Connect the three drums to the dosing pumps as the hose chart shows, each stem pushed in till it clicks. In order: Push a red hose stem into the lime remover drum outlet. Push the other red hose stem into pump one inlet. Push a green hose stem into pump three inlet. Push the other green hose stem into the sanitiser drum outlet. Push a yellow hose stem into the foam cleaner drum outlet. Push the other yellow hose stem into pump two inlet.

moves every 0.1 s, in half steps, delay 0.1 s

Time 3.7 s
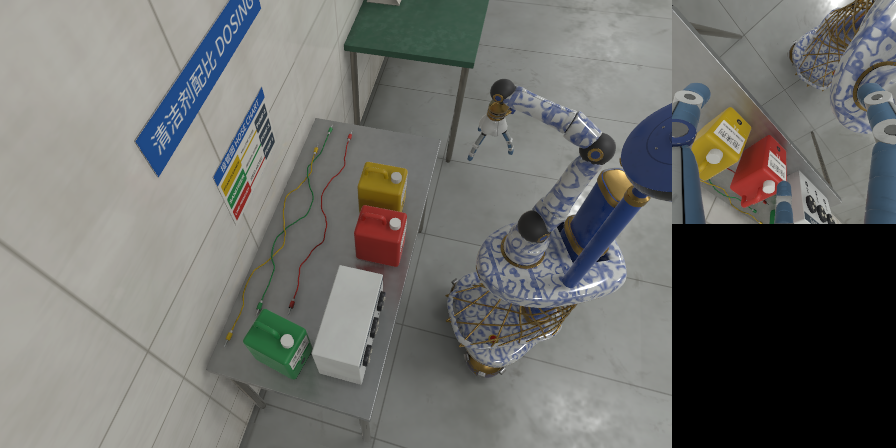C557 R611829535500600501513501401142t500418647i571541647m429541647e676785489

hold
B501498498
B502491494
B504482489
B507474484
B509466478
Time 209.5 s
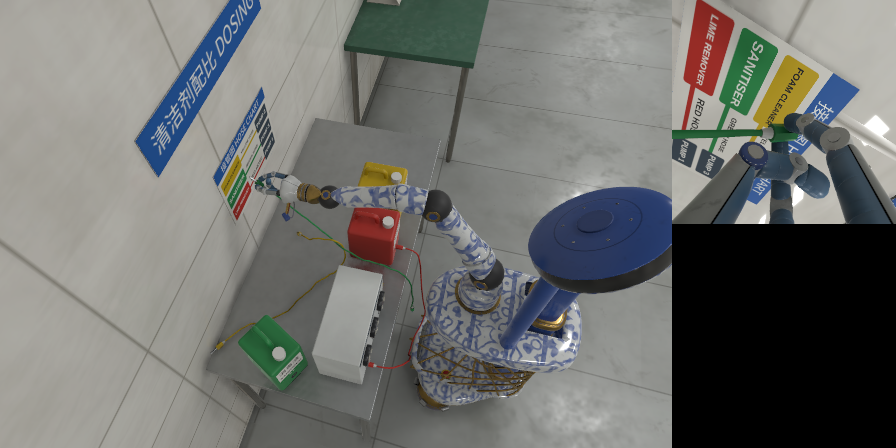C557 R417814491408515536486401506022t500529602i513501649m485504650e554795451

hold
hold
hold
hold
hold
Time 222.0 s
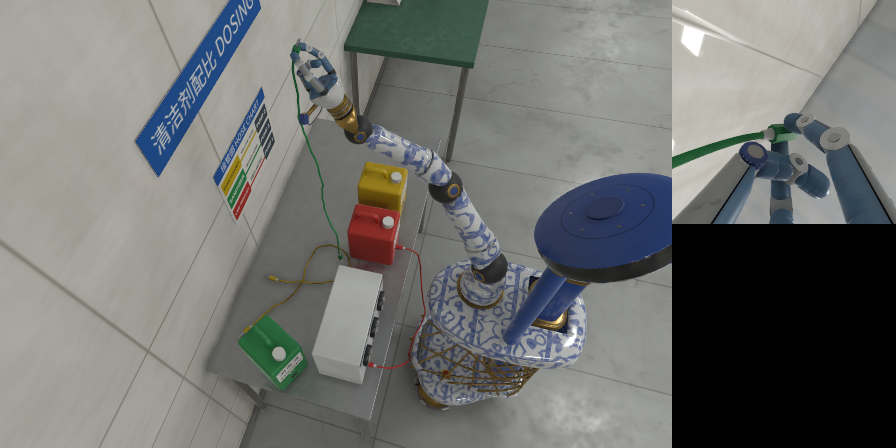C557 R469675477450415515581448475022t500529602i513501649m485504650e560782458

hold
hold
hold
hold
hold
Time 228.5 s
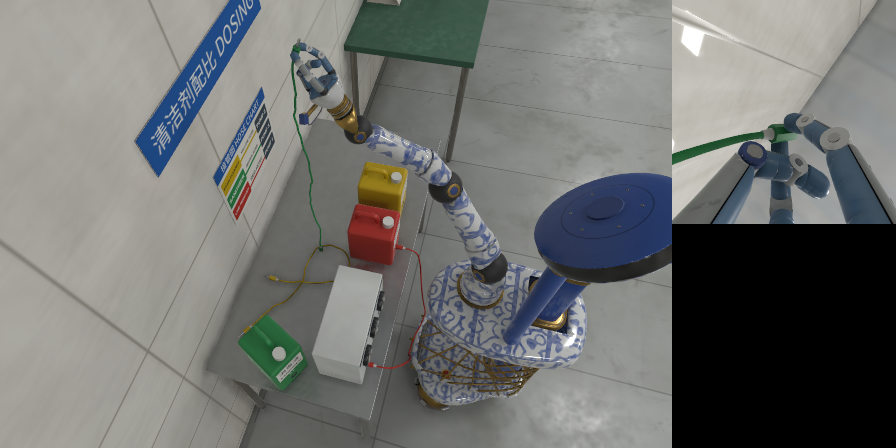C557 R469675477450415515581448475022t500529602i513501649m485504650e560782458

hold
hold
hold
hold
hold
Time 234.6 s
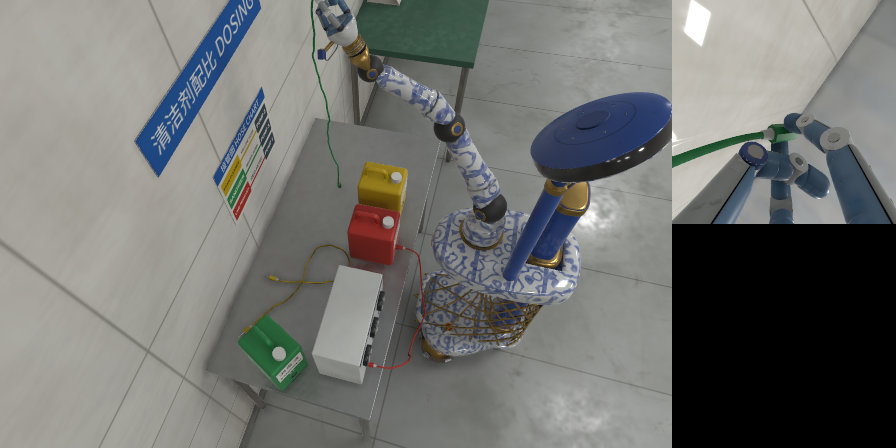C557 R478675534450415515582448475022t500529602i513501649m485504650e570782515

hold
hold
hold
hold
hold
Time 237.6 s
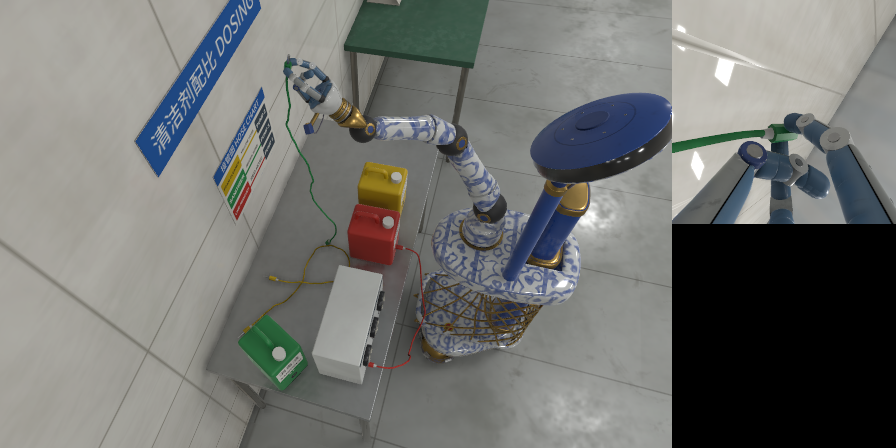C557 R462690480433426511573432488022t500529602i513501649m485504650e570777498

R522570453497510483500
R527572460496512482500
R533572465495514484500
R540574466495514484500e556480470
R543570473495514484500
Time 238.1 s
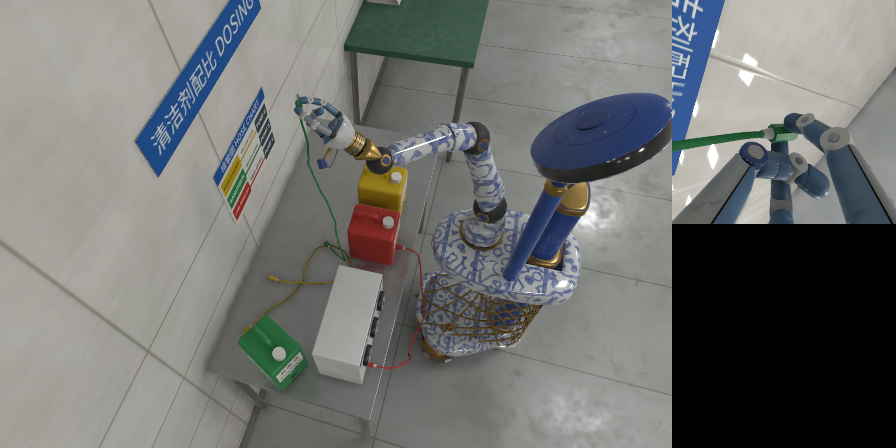C557 R467709467425437519561422484022t500529602i513501649m485504650e585770492

R544564475494514486500
R543560477496514487500
R539554480495512488500
R537548485495512488500
R536544487494510490500
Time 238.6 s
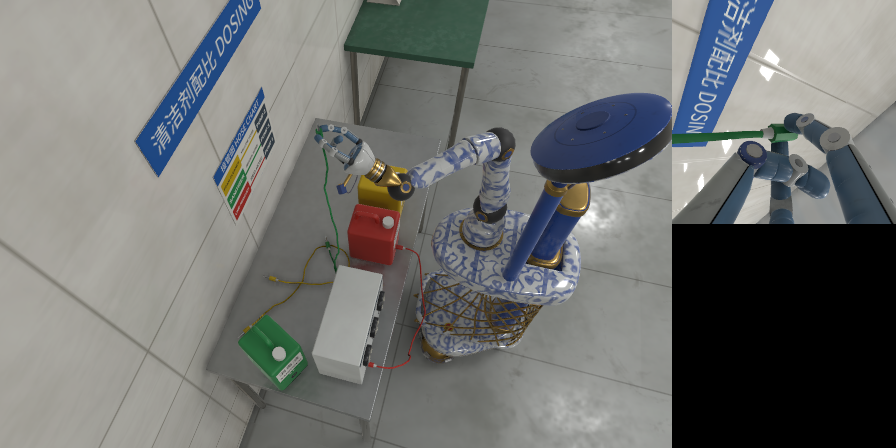C557 R478727461421447530550415481022t500529602i513501649m485504650e599766481

R533540488496510491500
R530534489495510493500
R524528492496508494500
R519526494496506494500
R516520495497506496500
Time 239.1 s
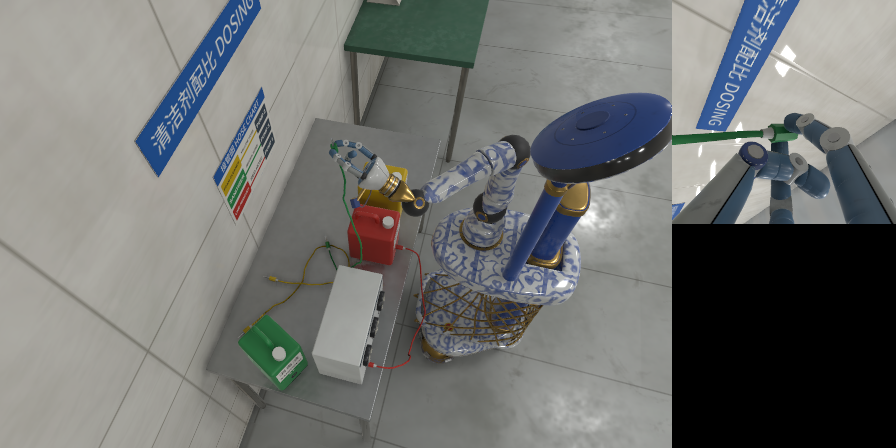C557 R486738458420454538542411480022t500529602i513501649m485504650e608766474

R513514496497504496500
R507508499
hold
hold
hold
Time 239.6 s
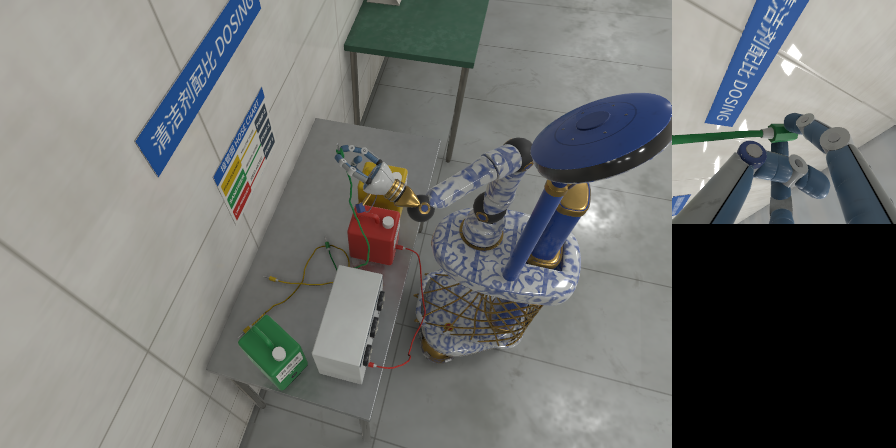C557 R489741457420456541539410480022t500529602i513501649m485504650e610767472

hold
hold
hold
hold
hold
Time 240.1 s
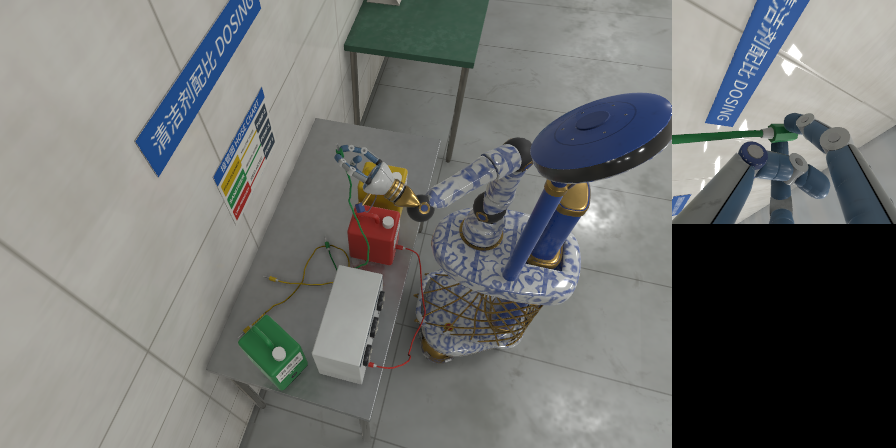C557 R489741457420456541539410480022t500529602i513501649m485504650e610767472

hold
R508508497499502497500
R518518496497502496500
R529528492496502494500
R537534490496502491500
R544544489494504490500
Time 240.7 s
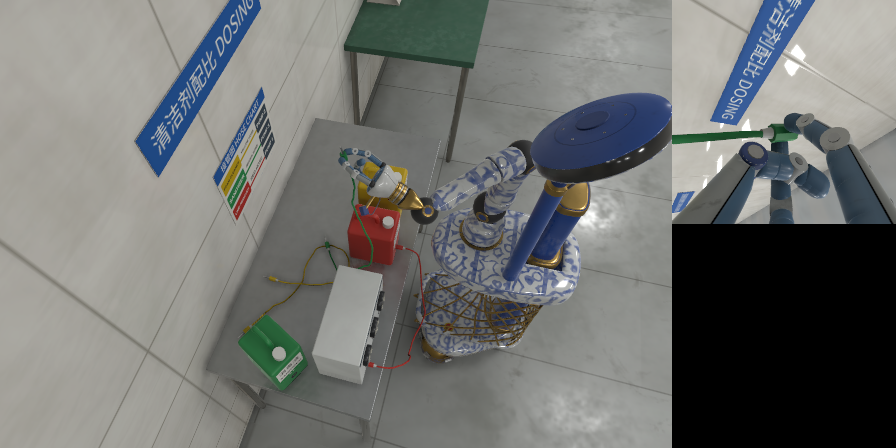C557 R492745456419459542536409481022t500529602i513501649m485504650e614767469

R551552488493504487500
R559560485490504484500
R566568484489506481500
R573578481488506480500e544508511
R573586479486506479500e520496539
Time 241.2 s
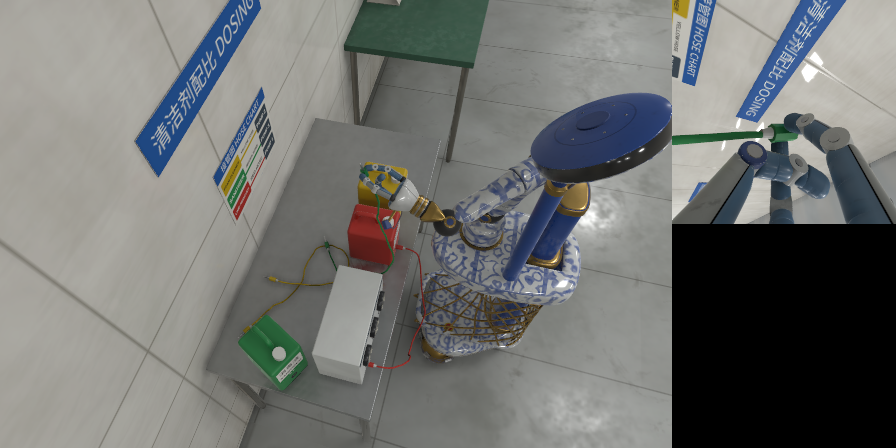C557 R507760453416472546525404486022t500529602i513501649m485504650e630771464

R573588479487506478500e501490552
R573592476486506475500e486488549
R569594475486504475500e480488539
R565596475486504475500e472488528
R562598475484504474500e472492515
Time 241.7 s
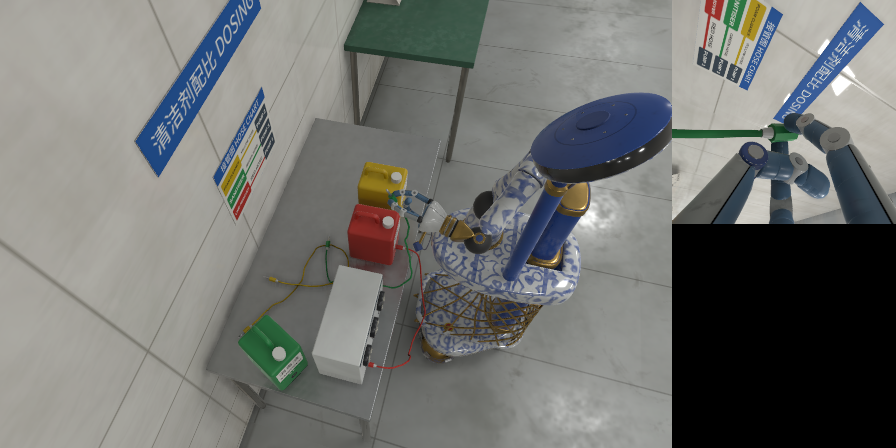C557 R526784447414494551505400497022t500529602i513501649m485504650e632769475

R558600474484504474500e466492510
R554604474482502473500e458490503
R548608473483500471500
R540610473483500471500
R533610474483498471500
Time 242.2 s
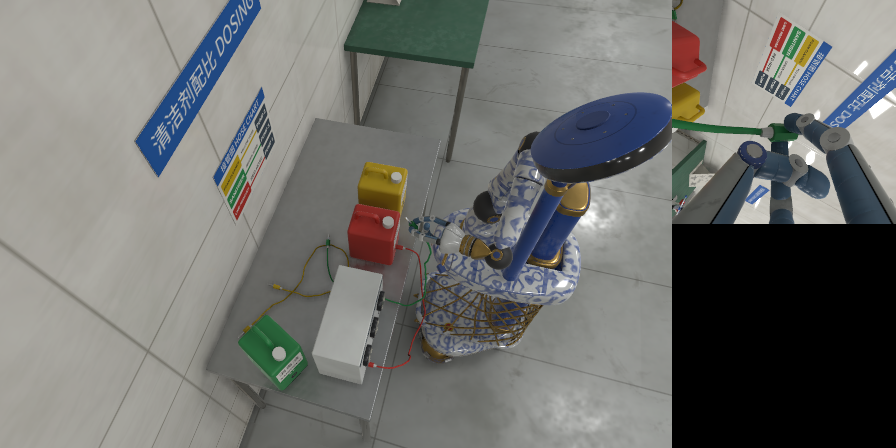C557 R541812440416520551483402510022t500529602i513501649m485504650e623767477

R527612473481498470500
R523614473483496471500
R513608475485496472500e404508481
R510598476486496475500
R509584478487496478500
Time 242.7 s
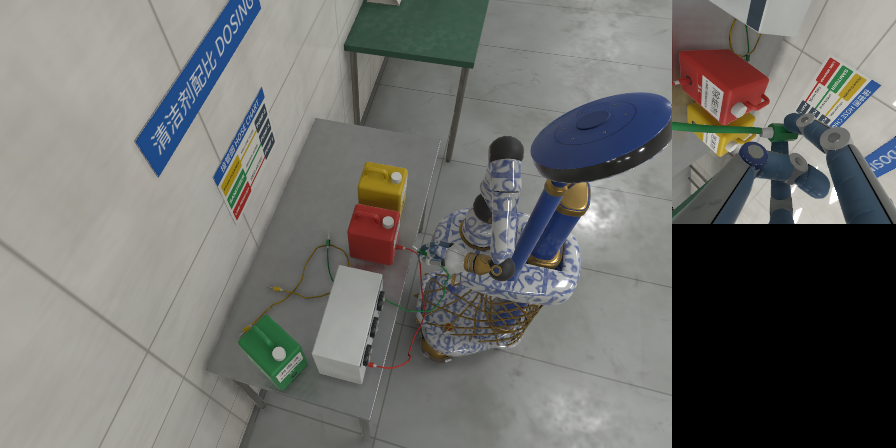C557 R548841434423546544460411522022t500529602i513501649m485504650e600767473

R505576482488496480500
R503564486491496482500
R502552487494496486500
R503540490494498490500
R501528494495498493500
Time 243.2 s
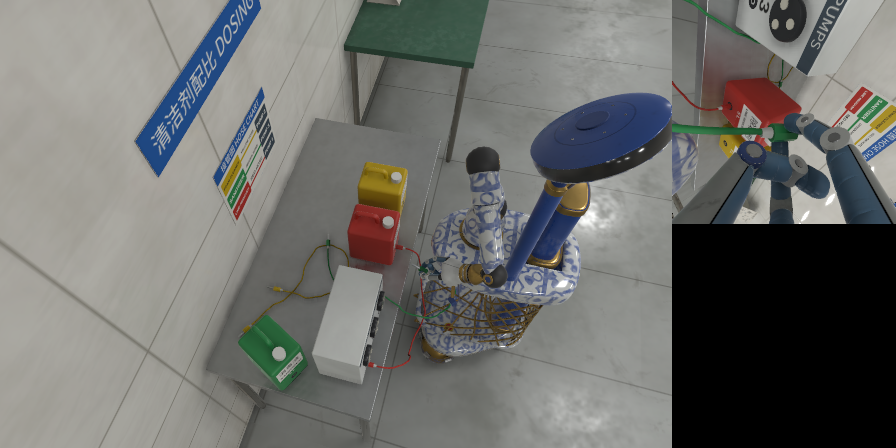C557 R550860429430561537446421528022t500529602i513501649m485504650e586771468

R501516498
R500504500
hold
hold
hold
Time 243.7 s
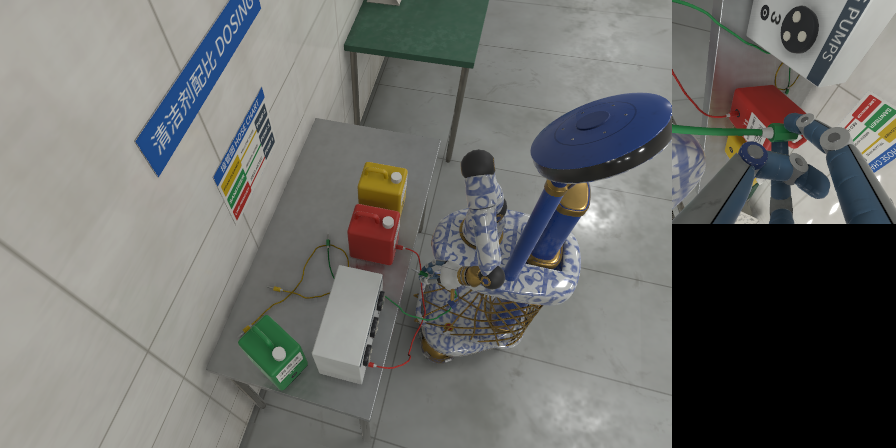C557 R550864428431564535443423529022t500529602i513501649m485504650e583772467

hold
hold
hold
hold
hold
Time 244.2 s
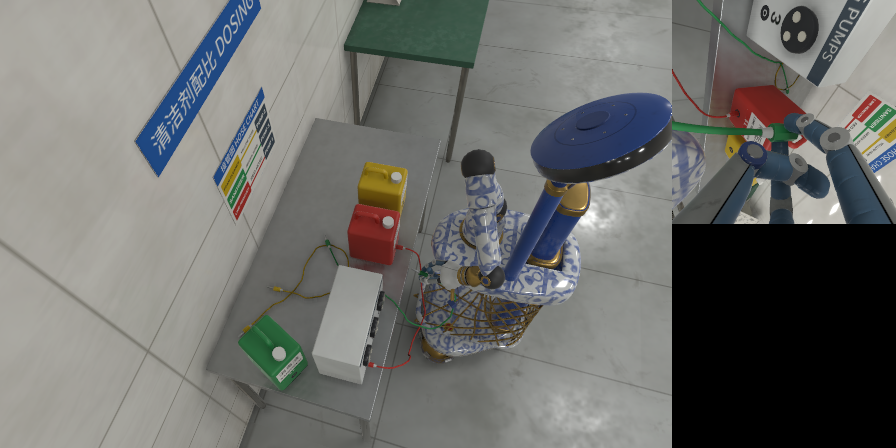C557 R550864428431564535443423529022t500529602i513501649m485504650e583772467

hold
R500500500
hold
hold
hold
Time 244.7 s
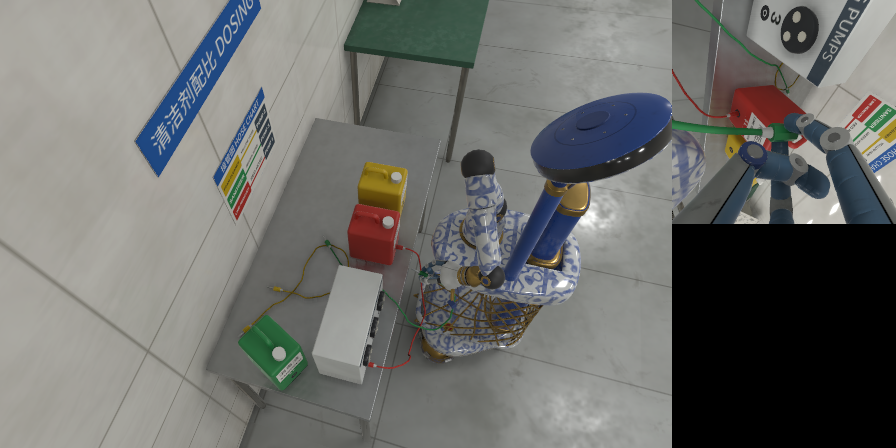C557 R550864428431564535443423529022t500529602i513501649m485504650e583772467

hold
hold
hold
hold
hold
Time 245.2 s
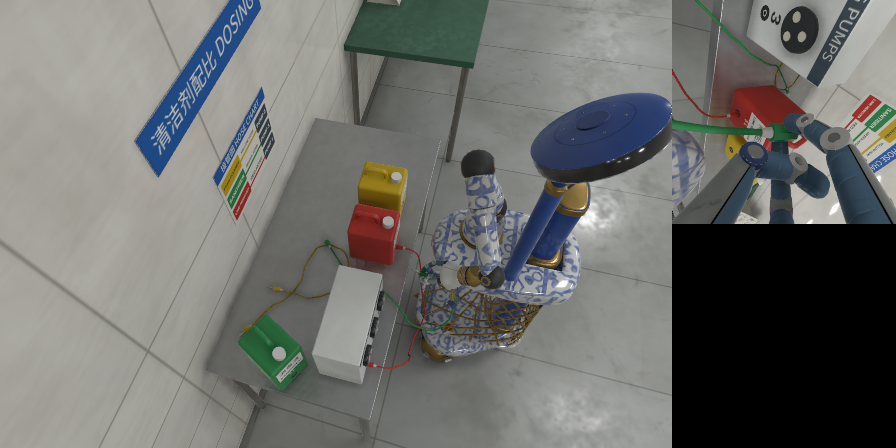C557 R550864428431564535443423529022t500529602i513501649m485504650e583772467

hold
hold
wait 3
R498512495499500497500
R495526488496500494500
R488540483496498491500
